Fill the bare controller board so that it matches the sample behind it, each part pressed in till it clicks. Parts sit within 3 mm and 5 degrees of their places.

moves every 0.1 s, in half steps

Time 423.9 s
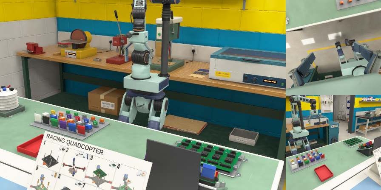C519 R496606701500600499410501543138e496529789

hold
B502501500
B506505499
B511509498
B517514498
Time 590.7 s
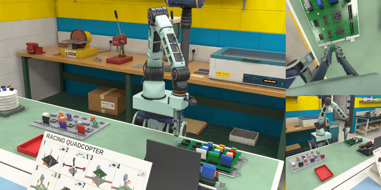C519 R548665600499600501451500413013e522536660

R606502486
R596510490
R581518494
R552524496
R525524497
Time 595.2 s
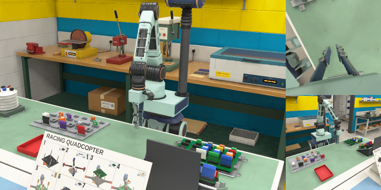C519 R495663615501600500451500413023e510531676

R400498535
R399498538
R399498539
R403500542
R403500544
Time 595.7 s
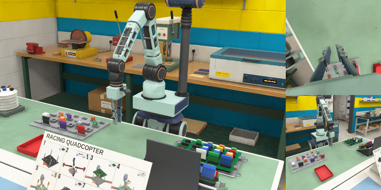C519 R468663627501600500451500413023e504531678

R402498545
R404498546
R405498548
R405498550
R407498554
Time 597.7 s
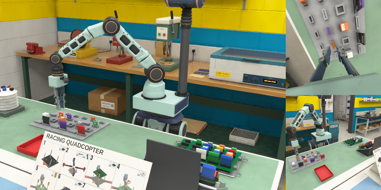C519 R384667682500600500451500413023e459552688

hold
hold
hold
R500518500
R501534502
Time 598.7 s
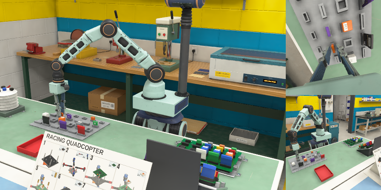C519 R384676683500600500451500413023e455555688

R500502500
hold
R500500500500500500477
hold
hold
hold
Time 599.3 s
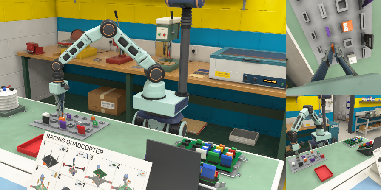C519 R384676682500600500451500413008e455555688

hold
hold
hold
hold
R500480500
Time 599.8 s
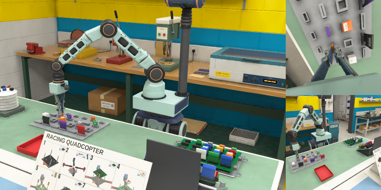C519 R384676682500600500451500413007e455555688

R502456499
R509430495
R520418484
R544432464
R570458446
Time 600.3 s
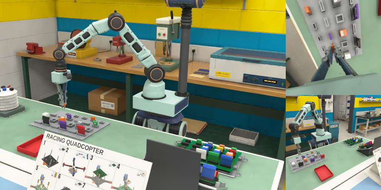C519 R391659677499600500451499413007e465546688

R583480437
R587496436
R590504437501500497500
R590504437
R592502436
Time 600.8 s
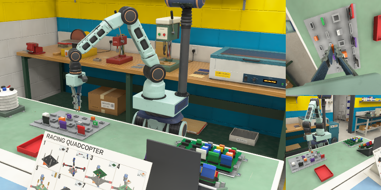C519 R415658659500600500451500413007e482537684

R592502438
R591504441
R592504443
R594502444
R594502444500500500500
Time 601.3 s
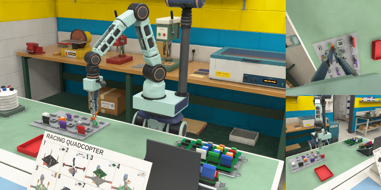C519 R441658643499600500451500413007e495533682

R595504446
R596504447
R596502447
R598502447
R598504449
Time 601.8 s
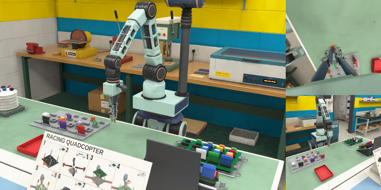C519 R468659628499600500451500413007e505530682

R597504451
R598502453
R600504454
R600504454
R600504454
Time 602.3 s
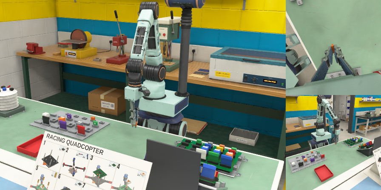C519 R495660615499600500451500413007e510530678

R601502456
R602502458
R602504460
R602504460
R602504460
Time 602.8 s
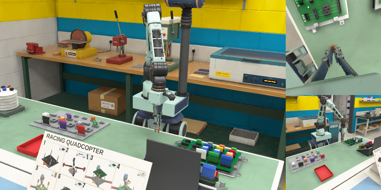C519 R524661604500600501451500413007e514533670

R603502462
R604502464
R605502465
R605506465e539522456
R603508466e541524455
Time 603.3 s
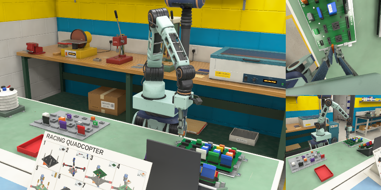C519 R553662594500600501451501413007e521538657

R593512470
R576518476
R550526486
R523526494
R506514498
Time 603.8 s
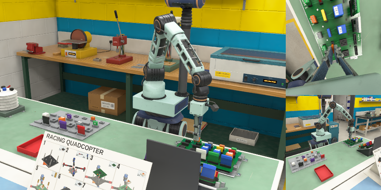C519 R567668589500600500451500413007e529544647

R500504500500502500500
hold
hold
R498506501
R498510501
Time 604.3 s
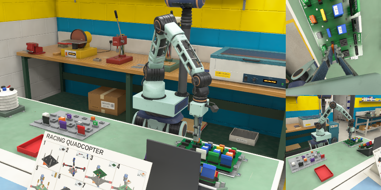C519 R567669589500600501450500413007e529544647

R500512500
R500514500
R500518500
R500520500
R500526500
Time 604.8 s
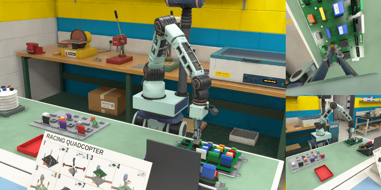C519 R567672589500600500450500413007e530546645

R500528500
R500526500
hold
R498510501
R498502501
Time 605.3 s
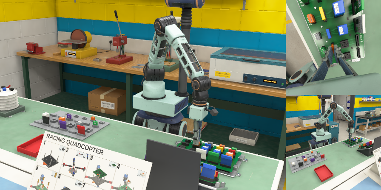C519 R567673589500600500450500413007e530546644

R498500501
hold
hold
R500500500500500500516
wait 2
R500500500
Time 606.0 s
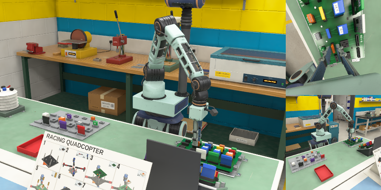C519 R567673589500600500450500413023e530546645

hold
hold
R500488500
R498470501
R481458505
R451460516
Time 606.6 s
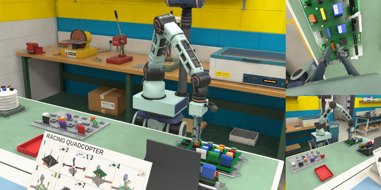C519 R566668590500600500451500413023e528543648

R422472527
R407484530
R399494533
R397498534
R396498536501500502519
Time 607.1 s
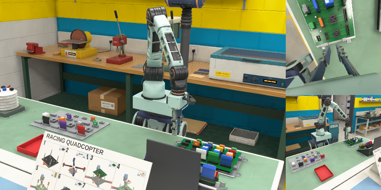C519 R541663598501600500450500413023e518536661

R400498535
R400500535
R398500536
R397500538503500501500
R399498538
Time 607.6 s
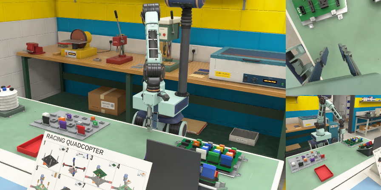C519 R512663608501600500450500413042e512532672

R401498537
R401500539
R399500538
R399498538
R399498539
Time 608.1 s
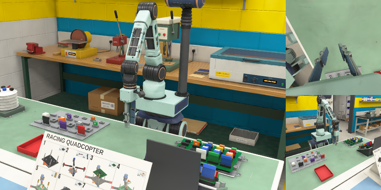C519 R484663619500600500451500413042e507531677

R400498541
R400500541
R400500541
R400500541500498500500
R400498541
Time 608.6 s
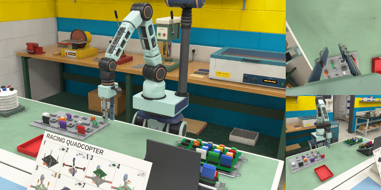C519 R457662630501600500451500413042e499532679

R401498543
R402500545
R403500542
R401498543
R402498545
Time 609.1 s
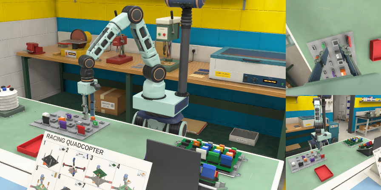C519 R430662642501600500451500413042e486536679

R400500548
R402500547
R404498546
R404498546
R403500549
